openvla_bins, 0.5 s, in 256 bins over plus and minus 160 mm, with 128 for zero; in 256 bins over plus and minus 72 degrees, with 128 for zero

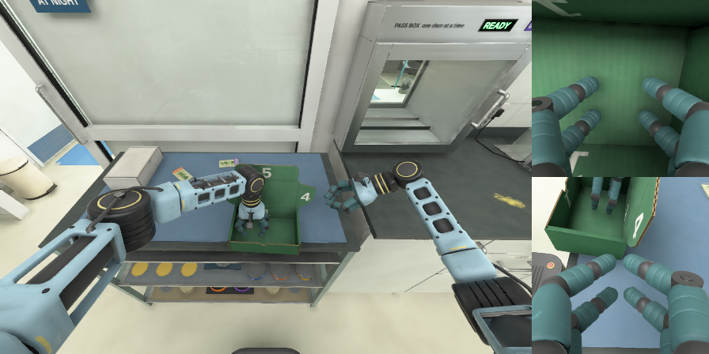R 212 78 636, -79 38 48, -3 -81 58, 6, tips 19 -11 130, 19 10 130, -19 11 130, -19 -10 130. L -46 185 695, -1 81 59, -100 -1 1, 40, tips 19 28 131, 19 -28 131, -19 -28 131, -19 27 131. Base. Head 0 45. Camera 1528, 0 -71 -71

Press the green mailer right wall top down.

128 128 128 127 128 129 24 128 126 129 128 132 130 128 131 130 128 125 130 128 128 128 128 128 128 90 128 128 128 128 128 128 128 128 128 128 130 128 128 128 128 128 128
